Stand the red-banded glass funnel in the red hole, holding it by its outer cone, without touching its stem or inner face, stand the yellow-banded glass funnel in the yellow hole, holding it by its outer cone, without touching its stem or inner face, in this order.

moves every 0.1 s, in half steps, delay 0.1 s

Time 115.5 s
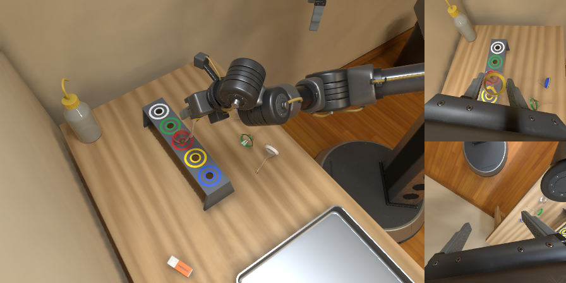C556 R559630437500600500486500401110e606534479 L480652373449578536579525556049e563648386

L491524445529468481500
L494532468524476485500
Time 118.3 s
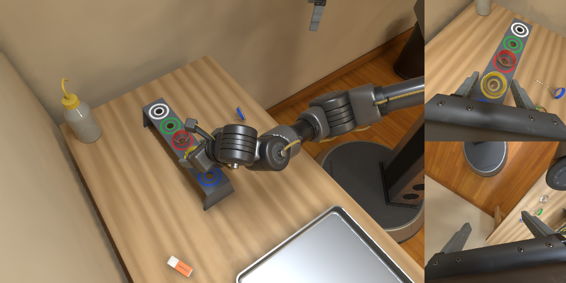C556 R559630437500600500486500401110e606534479 L478676362449576541564502576070e567658376

L512424493
L523428484
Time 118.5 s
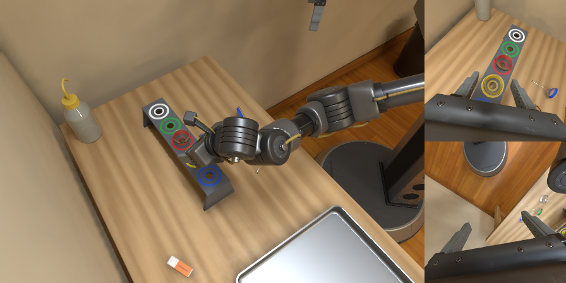C556 R559630437500600500486500401110e606534479 L479669362449576541564502576070e565655378

L532442473
L535454471
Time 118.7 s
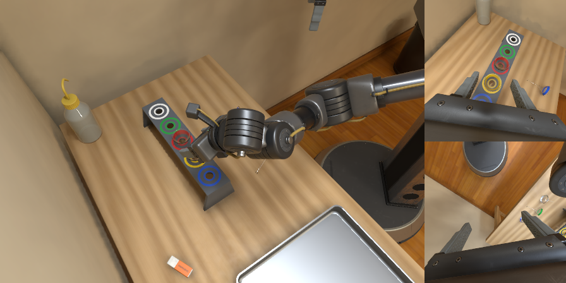C556 R559630437500600500486500401110e606534479 L481661360449575541564502576070e564651379

L531466474
L523478484
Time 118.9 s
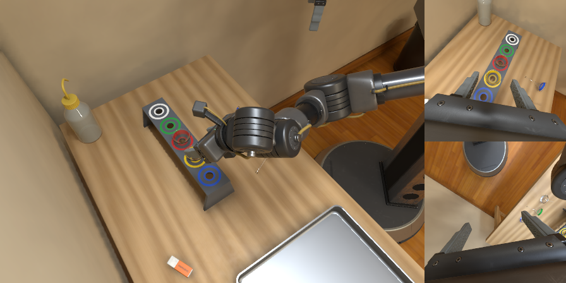C556 R559630437500600500486500401110e606534479 L485657357449575541564502577070e562648381

hold
L503498497
